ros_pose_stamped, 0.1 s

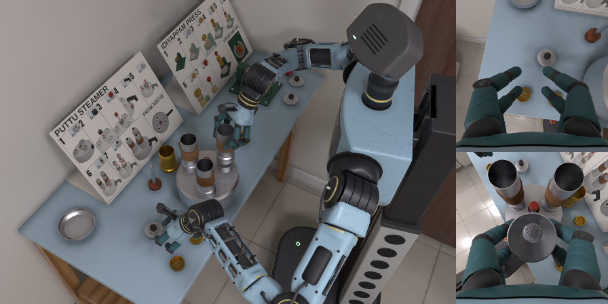R 421 -13 975, 34 36 -87, 73 -68 0, 38, tips 19 -27 131, 19 28 131, -19 28 131, -19 -28 131. L 510 280 880, 56 -6 -83, -12 -99 0, 32, tips 19 24 131, 19 -24 131, -19 -24 131, -19 24 131. Base. Camera 187 820 2022, 16 -59 -79, -96 -26 0
right_pose: {position: {x: 0.4208, y: -0.0132, z: 0.9753}, orientation: {x: -0.886, y: -0.386, z: -0.236, w: 0.103}}
right_gripper: {position: 0.0383}
right_thumb: {thumb_x: 0.0187, thumb_y: -0.0269, thumb_z: 0.1307}
right_index: {index_x: 0.0186, index_y: 0.0275, index_z: 0.1308}
right_middle: {middle_x: -0.0186, middle_y: 0.0284, middle_z: 0.1307}
right_ring: {ring_x: -0.0186, ring_y: -0.0278, ring_z: 0.1309}
left_pose: {position: {x: 0.5096, y: 0.2798, z: 0.8800}, orientation: {x: 0.954, y: -0.055, z: 0.294, w: 0.017}}
left_gripper: {position: 0.0317}
left_thumb: {thumb_x: 0.0189, thumb_y: 0.0239, thumb_z: 0.1313}
left_index: {index_x: 0.0186, index_y: -0.0240, index_z: 0.1309}
left_middle: {middle_x: -0.0186, middle_y: -0.0243, middle_z: 0.1311}
left_ring: {ring_x: -0.0186, ring_y: 0.0241, ring_z: 0.1308}
base: {forward: 0.0000, left: 0.0000, turn_left: 0.000}

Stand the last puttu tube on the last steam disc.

right_pose: {position: {x: 0.4221, y: -0.0134, z: 0.9698}, orientation: {x: -0.886, y: -0.386, z: -0.236, w: 0.103}}
right_gripper: {position: 0.0237}
right_thumb: {thumb_x: 0.0183, thumb_y: -0.0128, thumb_z: 0.1269}
right_index: {index_x: 0.0186, index_y: 0.0055, index_z: 0.1244}
right_middle: {middle_x: -0.0186, middle_y: 0.0058, middle_z: 0.1239}
right_ring: {ring_x: -0.0186, ring_y: -0.0055, ring_z: 0.1243}
left_pose: {position: {x: 0.5095, y: 0.2797, z: 0.8801}, orientation: {x: 0.954, y: -0.056, z: 0.294, w: 0.017}}
left_gripper: {position: 0.0318}
left_thumb: {thumb_x: 0.0189, thumb_y: 0.0236, thumb_z: 0.1310}
left_index: {index_x: 0.0186, index_y: -0.0244, index_z: 0.1310}
left_middle: {middle_x: -0.0186, middle_y: -0.0247, middle_z: 0.1312}
left_ring: {ring_x: -0.0186, ring_y: 0.0245, ring_z: 0.1309}
